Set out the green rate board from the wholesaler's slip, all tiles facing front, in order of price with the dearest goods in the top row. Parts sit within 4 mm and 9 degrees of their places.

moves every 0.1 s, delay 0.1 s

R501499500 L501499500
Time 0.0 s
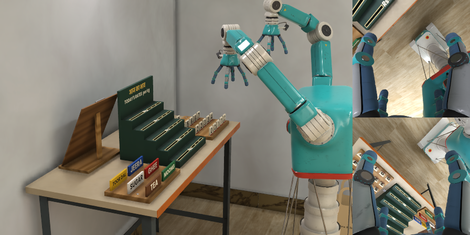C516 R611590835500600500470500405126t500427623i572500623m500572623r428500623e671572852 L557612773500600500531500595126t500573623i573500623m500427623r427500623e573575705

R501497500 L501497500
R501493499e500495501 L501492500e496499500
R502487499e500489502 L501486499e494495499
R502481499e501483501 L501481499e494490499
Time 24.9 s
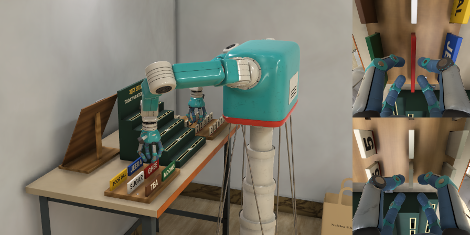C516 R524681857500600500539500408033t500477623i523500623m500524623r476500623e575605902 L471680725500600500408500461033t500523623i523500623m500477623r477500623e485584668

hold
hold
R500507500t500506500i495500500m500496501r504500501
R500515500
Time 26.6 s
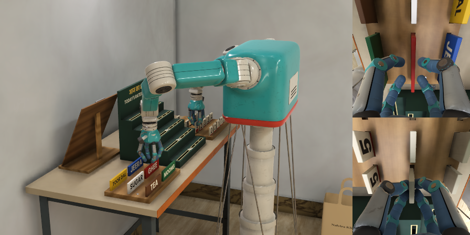C516 R523682857500600500539500408008t500490623i512500623m500512623r490500623e574606902 L471679725500600500408500461033t500523623i523500623m500477623r477500623e485584668

R472459486m500478486
R471459486e476482488
R470460485e475480486
R468462485
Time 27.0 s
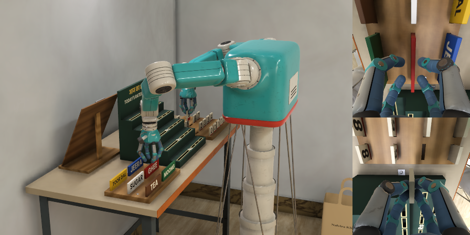C516 R511665852500600500539500408008t500490623i512500623m500512623r490500623e565598898 L471680725500600500408500461033t500523623i523500623m500477623r477500623e485584668

R467464484
R464467483
R462471481
R460475480
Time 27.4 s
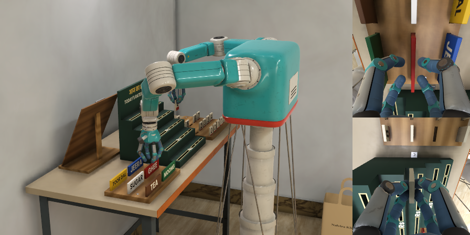C516 R497650845501600500539500408008t500490623i512500623m500512623r490500623e553591889 L471680725500600500408500461033t500523623i523500623m500477623r477500623e485584668

R459478480
R461485482501500501500
R465492483
R474497487
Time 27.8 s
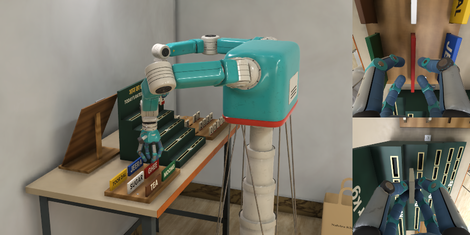C516 R479641837501600500539500408008t500490623i512500623m500512623r490500623e541587874 L471680725500600500408500461033t500523623i523500623m500477623r477500623e485584668

R484500492
R493500497
Ri475499484m501478486r521499486
Ri475499484m501478486r521499486
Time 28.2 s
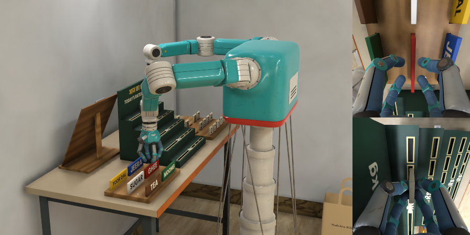C516 R471641833500600500539500408008t500490623i512500623m500512623r490500623e536587864 L471680725500600500408500461033t500523623i523500623m500477623r477500623e485584668

Ri475499484m501478486r521499486
Ri475499484m501478486r521499486
R501500501i475499484m501478486r521499486
R501502501i475499484m502478486r521499486
R501503501i475499484m502478486r521499486
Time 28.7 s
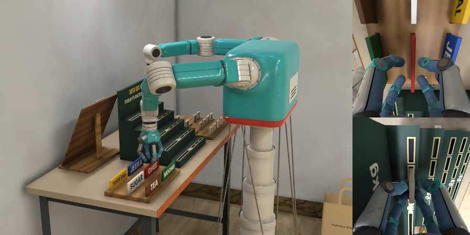C516 R471642833500600500539500408008t500490623i512500623m500512623r490500623e536587865 L471680725500600500408500461033t500523623i523500623m500477623r477500623e485584668

R501504500i475499484m502478486r521499486
R501504500i475499484m502478486r521499486
R501504500i475499484m502478486r521499486
R500504500i475499484m502478486r521499486
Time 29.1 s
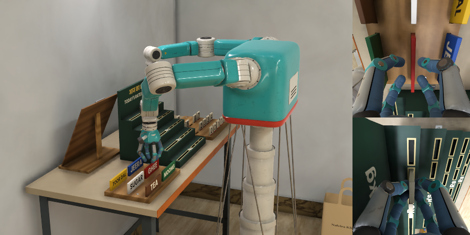C516 R471644834500600500539500408008t500490623i512500623m500512623r490500623e536589865 L471680725500600500408500461033t500523623i523500623m500477623r477500623e485584668

R501505499i475499484m502478486r521499486
R501503499i475499484m502478486r521499486
Ri475499484m502478486r521499486
R501499500i475499484m502478486r521499486
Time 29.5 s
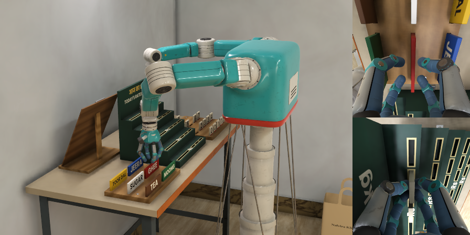C516 R471646834500600500539500408008t500490623i512500623m500512623r490500623e536590865 L471680725500600500408500461033t500523623i523500623m500477623r477500623e485584668

Rt501517489i475499483m502478486r521499486
Rt501516490i476499485m502479487r520499487
Rt500508496i488499494m501489495r510499495
Rt500499500i500500501m500500501r499500500
Rt500498500i501500500m500501500r498500500
Rt500498499i502500499m500502499r498500499
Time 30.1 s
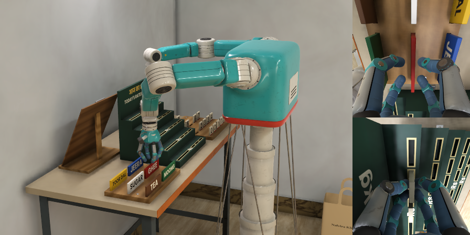C516 R471646833500600500539500408011t500488624i513500624m500513624r488500623e536590865 L471680725500600500408500461033t500523623i523500623m500477623r477500623e485584668

Rt500497499i503500499m500503499r497500499
Rt500491500i509500500m500509500r492500500
Rt500488500i511500499m500513500r488500500
Rt500492500i507500499m500508500r492500500
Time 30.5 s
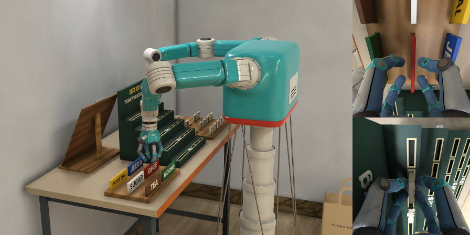C516 R471646834500600500539500408024t500482623i519500623m500519623r483500623e536590865 L471680725500600500408500461033t500523623i523500623m500477623r477500623e485584668

Rt500497500i503500500m500502500
R501498500
R501493500
R502485500
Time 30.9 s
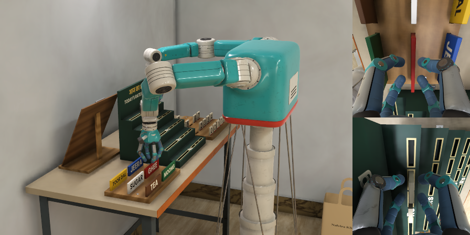C516 R471646834500600500539500408033t500477623i524500623m500523623r477500623e536590865 L471680725500600500408500461033t500523623i523500623m500477623r477500623e485584668

R507480501
R516479502
R527488504
R538502506
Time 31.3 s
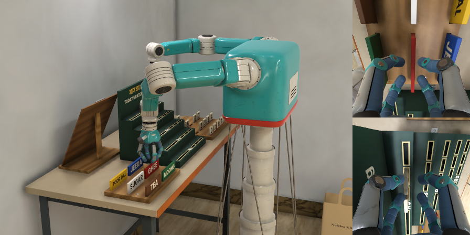C516 R475639834500600500539501408033t500477623i524500623m500523623r476500623e538586868 L471680725500600500408500461033t500523623i523500623m500477623r477500623e485584668

R544515507
R545524507
R544528507499500500500
R544530508
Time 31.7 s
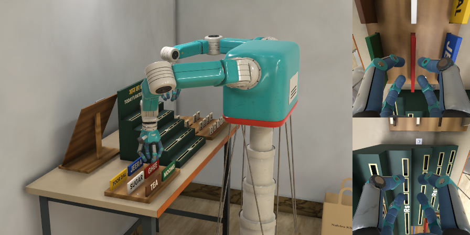C516 R493647837500600501539501408033t500477623i524500623m500523623r476500623e547589882 L471680725500600500408500461033t500523623i523500623m500477623r477500623e485584668

R544530509
R544529509
R543529510
R543530511
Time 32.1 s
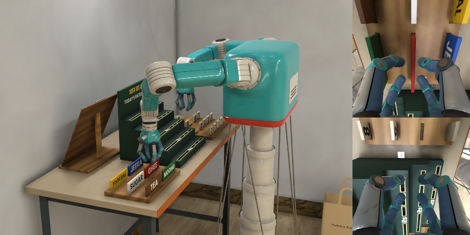C516 R512660841499600500539501408033t500477623i524500623m500523623r476500623e558595893 L471680725500600500408500461033t500523623i523500623m500477623r477500623e485584668

R543530512
R543529513499500499500
R540528513
R537526512500500500500
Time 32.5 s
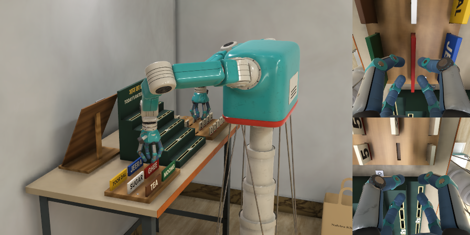C516 R530673846500600500539500408033t500477623i524500623m500523623r476500623e571601901 L471680725500600500408500461033t500523623i523500623m500477623r477500623e485584668

R529521509
R520513507
R512507504
hold
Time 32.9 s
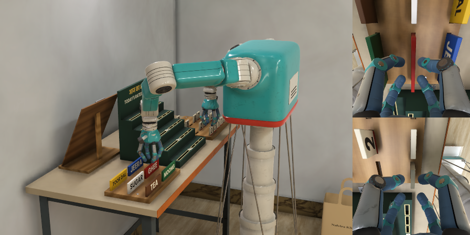C516 R541682850500600500539500408033t500477623i524500623m500523623r476500623e581605905 L471679725500600500408500461033t500523623i523500623m500477623r477500623e485584668

hold
hold
hold
R500506501t500505500i495500500m500496500r504500500 L499506500t500495500i495500500m500505500r505500500
R500513501 L498513500
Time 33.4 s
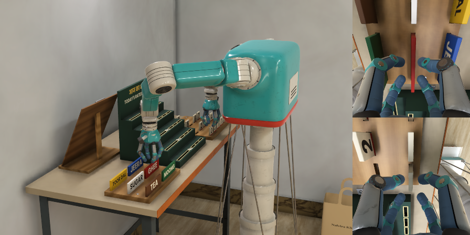C516 R541682850500600500539500408033t500477623i523500623m500523623r477500623e582606905 L471680725500600500408500461033t500523623i523500623m500477623r477500623e485584668

R501515500t500505500i495500500m500496500r504500501e498506498 L499514500t500495500i495500500m500505500r505500500
R501511500t500505500i495500500m500496500r504500500 L500512500t500495500i495500500m500505500r505500500
R500507500t500505500i495500500m500496500r504500500 L501511500501500500500t500495500i495500500m500505500r505500500
R501504500t500505500i495500500m500495500r505500500 L501510500t500495500i495500500m500505500r506500500
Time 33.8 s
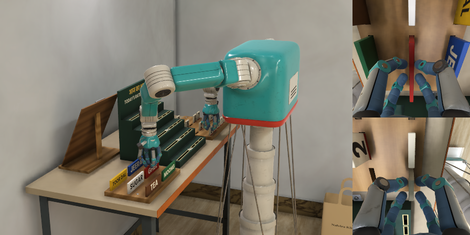C516 R541688851500600500539500408021t500484623i517500623m500518623r481500623e582608904 L471686725500600500408500461020t500516623i517500623m500483623r483500623e484588669

Rt500505500i494500500m500495500r505500500 L500506500t500495500i494500500m500506500r506500500
Rt500505500i494500500m500495500r505500500 L500504500t500500499i494500500m500506500r506500500
Rt500500499i500500499m500495500r505500500 Lt500497498i494500497m500506497r505500497
R500498499t500499499m500500499r505500500 L501500499t500490494i486500491m500514491r514500491
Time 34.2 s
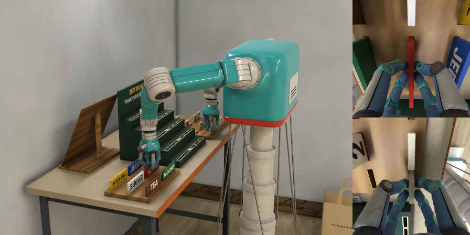C516 R541689851500600500539500408013t500488624i513500624m500514624r486500623e582609904 L470689725500600501408500461013t500513623i513500624m500487624r487500624e484590670

R499492499t500508496i488500494m500491495r508500495 Lt500484491i478500485m500521485r522500485
R498484499t500515493i479500489m500483490r516500490 L500497500t500484491i477500485m500522485r523500485
R493475499t500519490i473500484m500476485r522500484 L500490501i478500485
R484470499i475500484r521500486 L500480503
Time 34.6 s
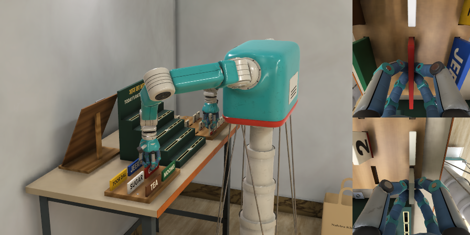C516 R541685850500600500539500408009t500489623i512500623m500512622r489500622e582607904 L470689725500600500408500461009t500511622i511500623m500489622r489500622e484590670

R474468498e493492500 L498468510e499481502
R466469497e477485492 L495459518
R462470496 L492454525
R461470496 L491455529
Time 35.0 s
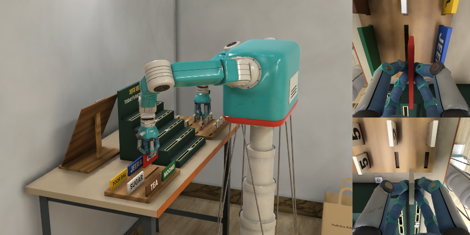C516 R529672850500600500539500408008t500490623i512500623m500512622r489500622e576601903 L469675731500600501408500461009t500511622i511500622m500489622r489500622e484583670

R461469496 L490456533
R462471497 L491460536e491484528
R462471496 L489465540
R461471496 L487470544
